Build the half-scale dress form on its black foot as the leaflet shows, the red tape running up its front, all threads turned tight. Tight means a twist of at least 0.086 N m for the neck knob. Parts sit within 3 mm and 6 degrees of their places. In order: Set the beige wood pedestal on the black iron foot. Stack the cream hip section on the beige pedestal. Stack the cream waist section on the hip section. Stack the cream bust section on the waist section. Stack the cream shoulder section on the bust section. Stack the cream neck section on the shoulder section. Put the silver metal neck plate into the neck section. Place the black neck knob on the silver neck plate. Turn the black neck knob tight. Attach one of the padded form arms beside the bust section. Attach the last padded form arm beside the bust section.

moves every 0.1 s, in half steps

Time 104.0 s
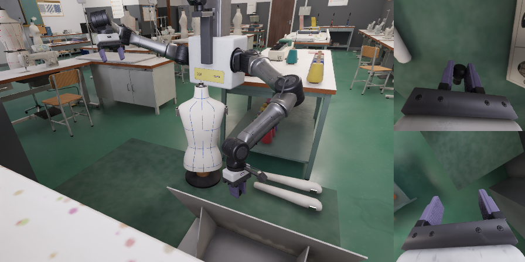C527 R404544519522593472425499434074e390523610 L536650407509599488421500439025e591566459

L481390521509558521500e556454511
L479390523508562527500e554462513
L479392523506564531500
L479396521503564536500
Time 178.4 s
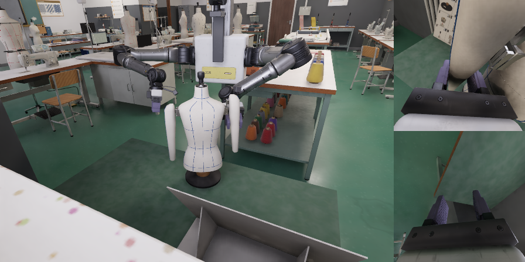C527 R445611523491596474526477406053e391549590 L537598447503534406400503498037e605538493

hold
hold
L500502500
hold
L500504500
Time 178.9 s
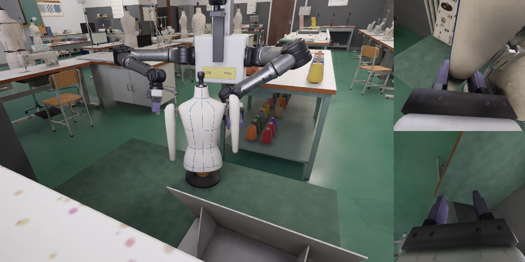C527 R445611523491596474526477406053e391549590 L537598447503534406400503498037e604538492

L500508500
L500510500
hold
L500506500502500498500
hold
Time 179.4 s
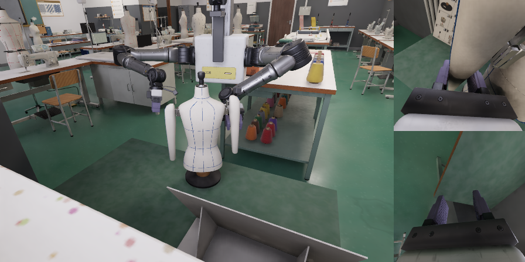C527 R445611523491596474526477406053e391549590 L537599447502533406400502498037e604539492

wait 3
L500508502
L502512502
L502516502
L500520502
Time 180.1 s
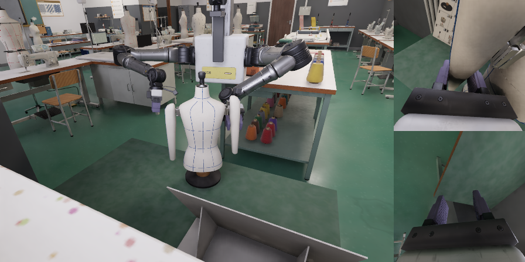C527 R445611523491596473526477406053e391549590 L537599447502533406400501498037e605540492

L500524502
L501528504
L501530504
L499532504
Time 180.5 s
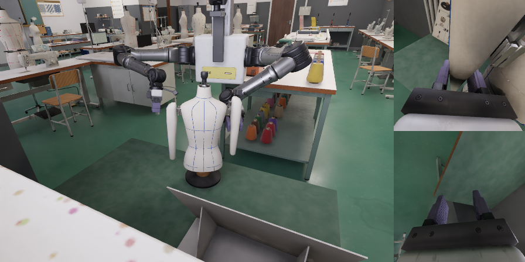C527 R445611523491596473526476406053e391549590 L537600446502532405400500498037e605541492

L499502504500500500500
hold
hold
hold
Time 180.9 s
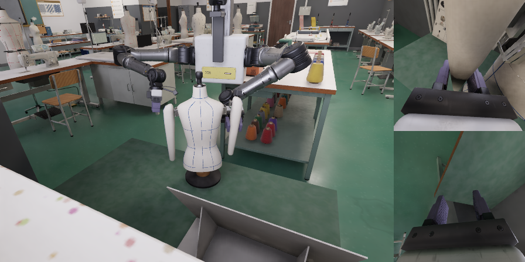C527 R444611524491596474526477406053e391549590 L537601447502532405400500498037e605542492

hold
hold
hold
hold
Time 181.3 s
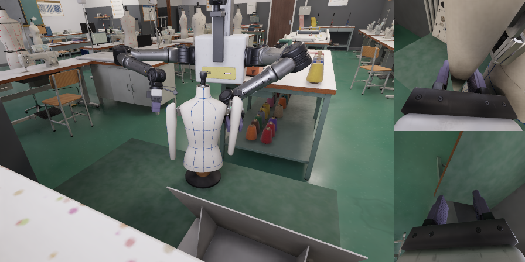C527 R445611523491596474526477406053e391549590 L537601447502532405400500498037e605542492

hold
hold
L500504500
L500510500
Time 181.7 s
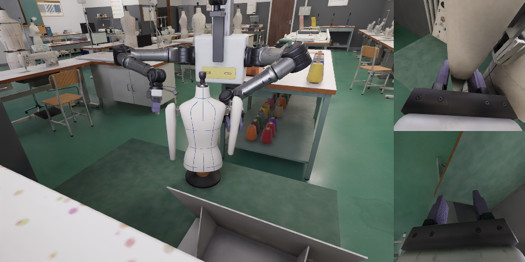C527 R445611523491596474526477406053e391549590 L537601447502532405400500498037e605542492

L500512500
L500512500
L500512500
L500512500
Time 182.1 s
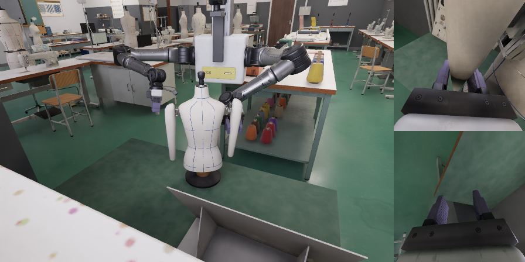C527 R445611523491596474526477406053e391549590 L537603447502532405400500498037e604544492

hold
hold
hold
L500500500500500500516
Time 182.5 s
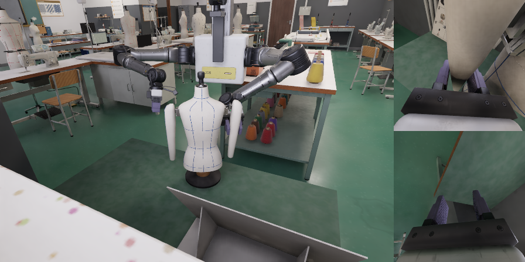C527 R445611523491596474526477406053e391549590 L537604447502532405400500498037e604544491

hold
hold
hold
hold
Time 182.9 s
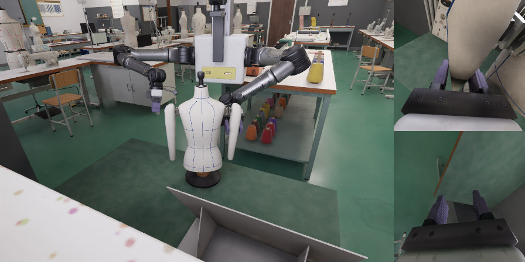C527 R445611523491596474526477406053e391549590 L537604447502532405400500498047e604544491

hold
hold
hold
hold
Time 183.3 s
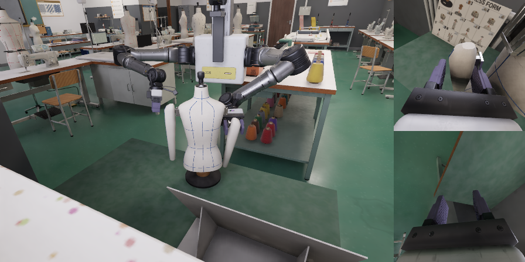C527 R445611523491596474526477406053e391549590 L537604447502532405400500498053e604544491

hold
L500498498500500500460
L500498498500500500460
L500500500500500500460
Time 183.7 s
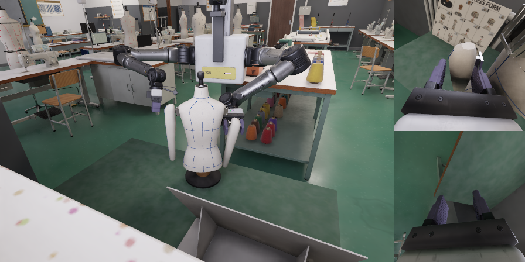C527 R445611523491596474526477406053e391549590 L537604447502532405400500498053e604544491

hold
hold
L500500500500500500490
L500500500500500500490
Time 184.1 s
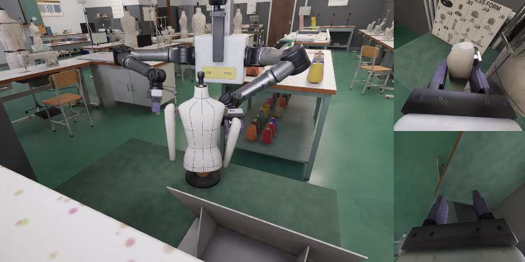C527 R445611523491596474526477406053e391549590 L537604447502532405400500498046e604544491

L500498500500500500490
hold
hold
hold
hold
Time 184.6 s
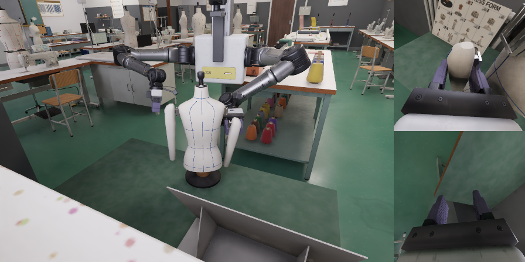C527 R445611523491596474526477406053e391549590 L537604447502532405400500498045e604544491

hold
L516496500
L534492499500500502500e529488506
L558488498503498506500e556482512
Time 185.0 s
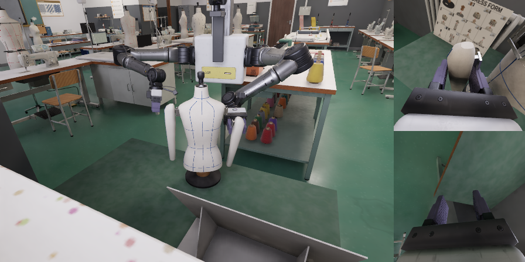C527 R444611523491596474526477406053e391549590 L541603447502532405400499498045e607543492

L572488496508498511500e579486519
L582494491517494522500e597494527
L583504485524490531500e601502533
L577518475529488536500e591510534
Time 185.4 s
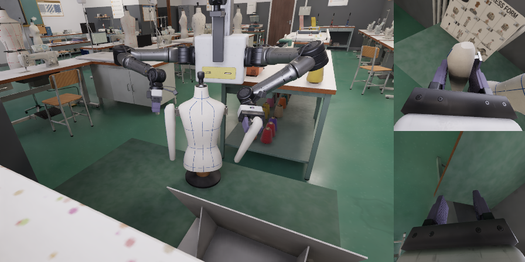C527 R445611523491596473526477406053e391549590 L557603444500545411402483491045e625542497

L572530468533486538500e579512534
L570542462542480541500e560516528
L565546459548476542500e548514524
L563552457552472541500e528512514
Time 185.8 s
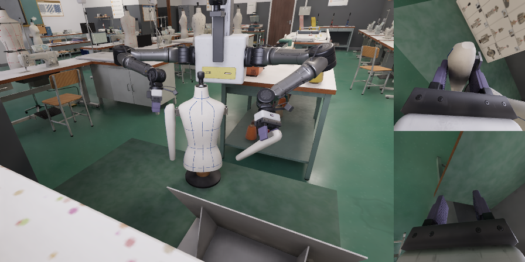C527 R445611523491596474526477406053e391549590 L571612436496569428413462469044e638544503

L559550458552470539500e519518509
L559550460555468535500e510532503
L559550462557466531500
L558552464556462527490
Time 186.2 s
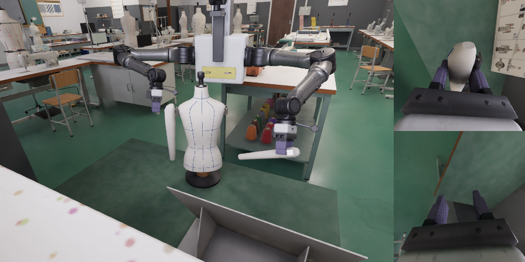C527 R445611523491596474526477406053e391548590 L582621429491588454431461439044e641550504

L554556464553460521500
L546562469549462518500
L537566477544464512500
L530574484540464509500
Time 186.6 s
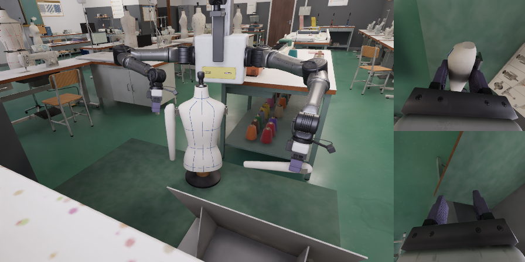C527 R445611523491596474526477406053e391549590 L593635422487598487458483411044e632560499

L522582487535466505500
L513586492529472504500
L506584497520480501500
L502568502510488499500
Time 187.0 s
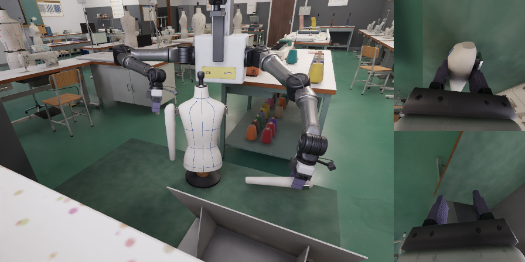C527 R444611523491596474526477406053e391548590 L595652421485599504475500403044e614575495

L502548502
L504524499
hold
hold
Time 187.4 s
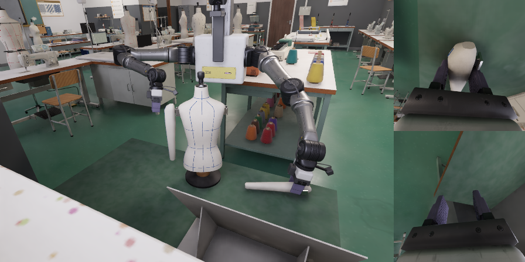C527 R445611523491596474526477406053e391548590 L595657421485599503476500403043e609581495

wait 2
L500500500
L502502498
L500506498
L500508500
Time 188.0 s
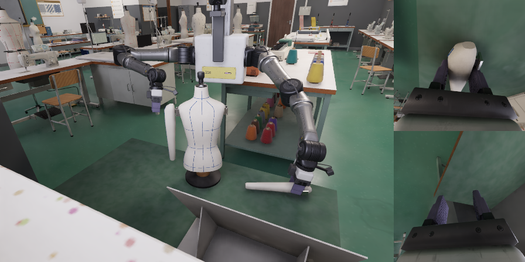C527 R445611523491596474526477406053e391549590 L595657421485599503476500403043e608582495

L500506500
hold
hold
L500502500500502500521
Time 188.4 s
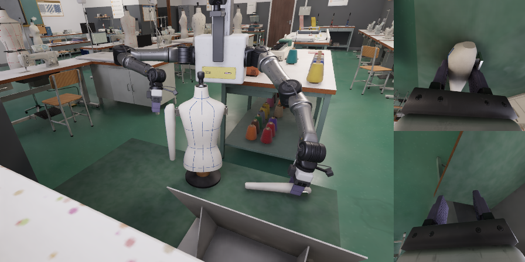C527 R445611523491596474526477406053e391549590 L595658421485599503477500403043e607582495

hold
L500500502500500498500
hold
hold
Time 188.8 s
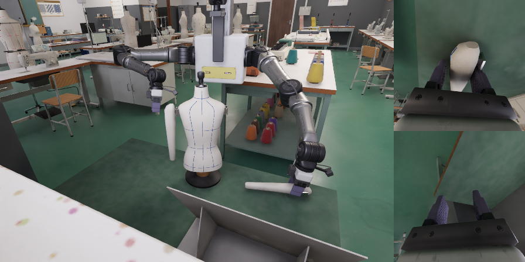C527 R445611523491596474526477406053e391549590 L595658421485599503476500403056e608582495

hold
hold
hold
L483500496501498504500
L465502495501496506500
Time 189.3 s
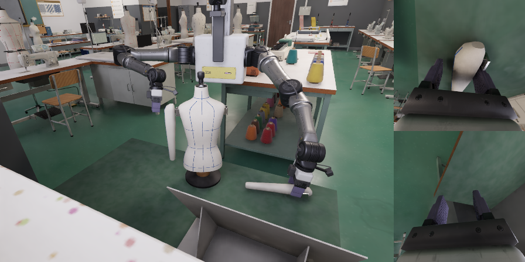C527 R445611523491596474526477406053e391548590 L595658421485599503477500403064e606582495

L443504500504492514500
L434504505505488520500
L441504508505488520500
L457502508504490516500
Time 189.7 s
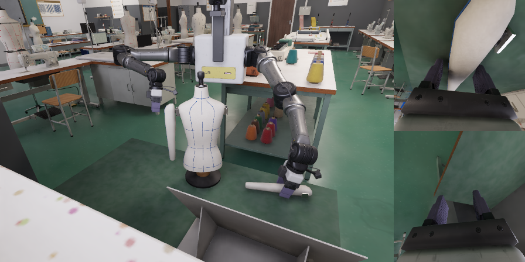C527 R444611523491596474526477406053e391548590 L582659421473596505484500401064e601584495

L476500503501494510500
L490500501
hold
hold
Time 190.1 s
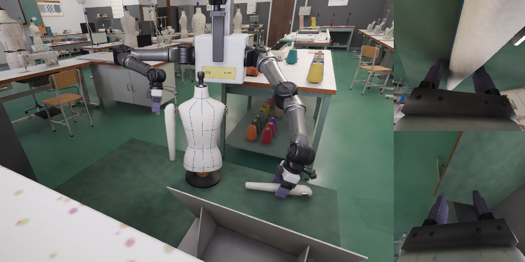C527 R445611523491596474526477406053e391548590 L579659422469595504486500401064e603584495

L500502498500502500490
L498504498500502502460
L496506501500502502460
L498504500500502502460
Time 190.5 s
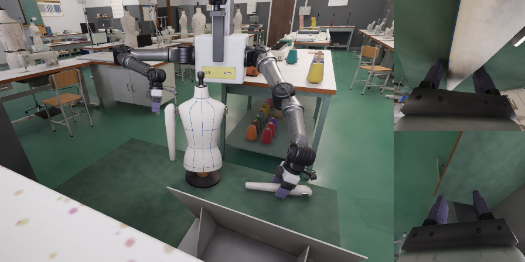C527 R444611523491596474526477406053e391549590 L579660422468595505485500401061e600586495

L502500500500500500460
L500500500500500500460
L502500500500500500460
L500500500500500500490
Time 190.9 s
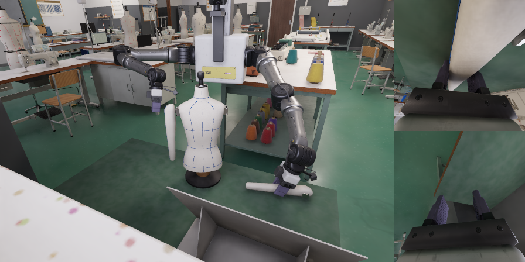C527 R445611523491596474526477406053e391548590 L579660422468595505485500401038e598586496

L500500502500500500490
L500500502500500500490
hold
hold
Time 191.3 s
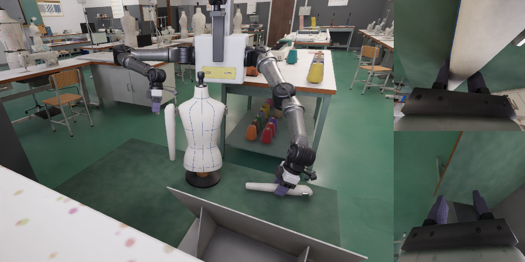C527 R445611523491596474526477406053e391549590 L579660422468595505485500401037e600586495

hold
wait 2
L502482498
L506462497
L512434496
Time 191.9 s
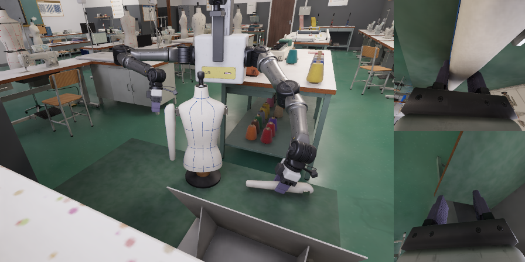C527 R444611523491596474526477406053e391549590 L579655422468595505485500401037e604583495

L512416500
L503408508498502500500
L488414514496504501500
L470418520482516498500
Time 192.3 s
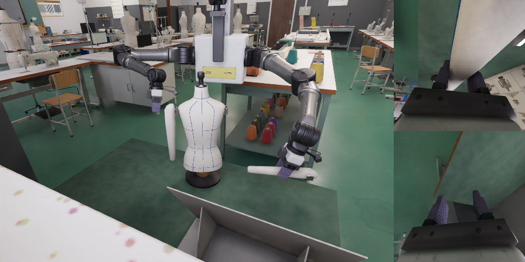C527 R445611523491596474526477406053e391549590 L579637423468595503483497401037e619570495

L457422526465528495500e567424515
L448426531452538490500
L442434532446540487500
L442440530443540484500
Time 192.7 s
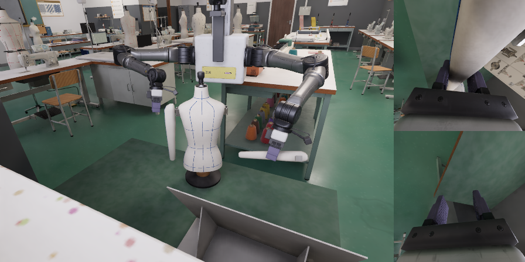C527 R445611523491596474526477406053e391548590 L569623429473594477458467416037e631555498

L444442530442540478500
L449442527442536472500
L451444525441534468500
L451444525443532463500
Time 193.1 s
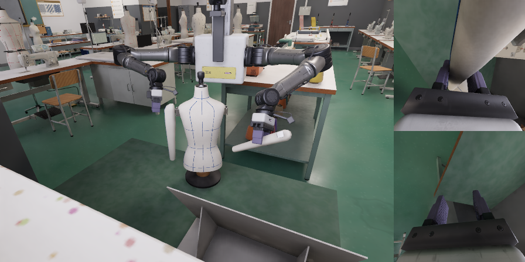C527 R445611523491596474526477406053e391548590 L558611435482582446431450448037e632545500

L451446525444530459500
L451444529445526455500
L454444535447524453500e450466487
L458448544451520450500e444456488
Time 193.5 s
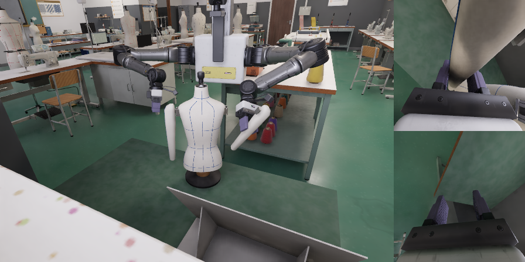C527 R445611523491596474526477406053e391549590 L549600442492560420409462480037e626539498

L463456554457518449500e438460488
L472468562465514450500e436470489
L483482565472510455500e444474491
L485494551479506467500e446484491
